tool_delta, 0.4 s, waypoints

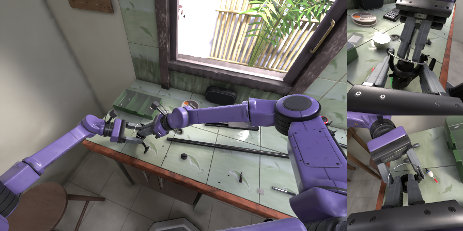R -135 575 384, -82 56 7, 18 15 97, 15. L -151 601 385, 92 39 5, 7 -4 -100, 62. Base. Head -9 50. Camera 657, 0 77 64, 100 0 0

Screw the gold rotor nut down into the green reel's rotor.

R499501502500446500500 L500500500500500500490 B500500500
